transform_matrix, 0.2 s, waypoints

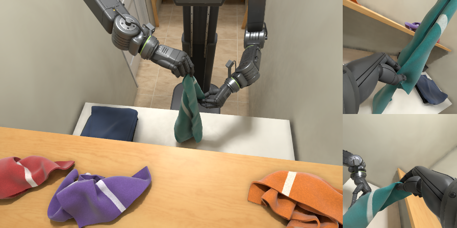R 550 -2 516, 11 41 -91, 24 87 42, 0, tips 13 45 103, 13 55 105, 5 38 53, -8 36 47, -18 35 43. L 510 48 315, 0 -91 -42, -100 0 0, 0, tips 13 -32 105, 19 -44 106, 4 -42 106, -10 -38 102, -23 -39 92. Base. Camera 919 51 977, -45 -15 -88, -15 98 -9
right matrix: -0.966 0.237 0.106 0.550 0.259 0.875 0.409 -0.002 0.004 0.422 -0.906 0.516; gripper: 0.000; thumb: 0.013 0.045 0.103; index: 0.013 0.055 0.105; middle: 0.005 0.038 0.053; ring: -0.008 0.036 0.047; little: -0.018 0.035 0.043
left matrix: -0.003 -1.000 -0.001 0.510 -0.424 0.002 -0.906 0.048 0.906 -0.002 -0.424 0.315; gripper: 0.000; thumb: 0.013 -0.032 0.105; index: 0.019 -0.044 0.106; middle: 0.004 -0.042 0.106; ring: -0.010 -0.038 0.102; little: -0.023 -0.039 0.092
base: 0.000 0.000 0.000

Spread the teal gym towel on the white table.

right matrix: -0.966 0.237 0.106 0.549 0.259 0.875 0.409 -0.002 0.004 0.422 -0.906 0.516; thumb: 0.020 0.081 0.076; index: 0.021 0.016 0.081; ring: -0.009 0.035 0.047
left matrix: -0.003 -1.000 -0.001 0.510 -0.424 0.002 -0.906 0.048 0.906 -0.003 -0.424 0.315; thumb: 0.019 -0.073 0.077; index: 0.015 -0.018 0.092; middle: 0.004 -0.029 0.098; little: -0.023 -0.040 0.092
